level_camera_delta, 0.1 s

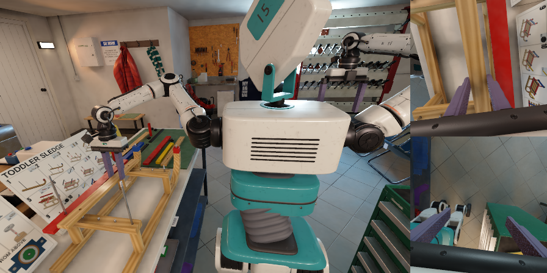R 552 236 776, 0 100 0, 99 0 -15, 128. L -382 438 636, -1 100 -6, -99 0 16, 37. Base. Camera 602, -2 40 92, 100 4 0

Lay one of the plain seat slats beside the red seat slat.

R500500500 L500504500500500500490 B500500500
